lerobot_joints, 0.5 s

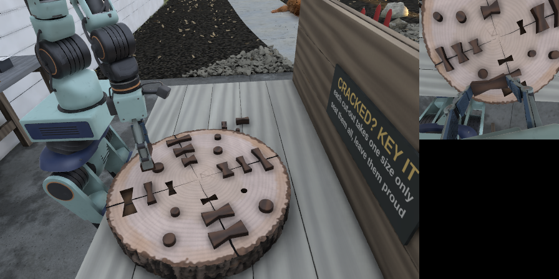R joints 28 8 -11 139 3 33 -60, 268 -189 151, 0 0 -100, 31 -95 0, 89. Torso joints 401. Base. Camera 501 -721 574, -9 80 -59, 100 5 -8
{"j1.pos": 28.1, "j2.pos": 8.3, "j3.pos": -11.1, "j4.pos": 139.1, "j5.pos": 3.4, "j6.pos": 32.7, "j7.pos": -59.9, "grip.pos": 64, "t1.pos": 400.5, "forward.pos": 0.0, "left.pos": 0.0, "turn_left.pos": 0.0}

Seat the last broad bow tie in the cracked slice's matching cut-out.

{"j1.pos": 42.4, "j2.pos": 17.0, "j3.pos": -13.7, "j4.pos": 134.1, "j5.pos": 7.8, "j6.pos": 29.4, "j7.pos": -84.0, "grip.pos": 57, "t1.pos": 400.5, "forward.pos": -0.1, "left.pos": 0.0, "turn_left.pos": 0.0}
